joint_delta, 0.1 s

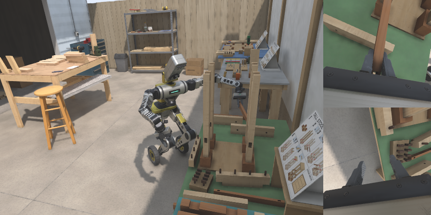R joints 83 36 -56 35 -97 91 -140, 623 -361 239, 21 35 -91, 65 65 40, 59. L joints 80 97 -83 89 123 -58 -52, 431 500 232, 55 -38 -75, -57 -82 0, 19. Torso joints 94. Base. Camera 1822 -1002 1107, -82 41 -40, 47 88 -7

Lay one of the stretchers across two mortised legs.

R500500500499500500500500 L501483498467518482469481 B500500500
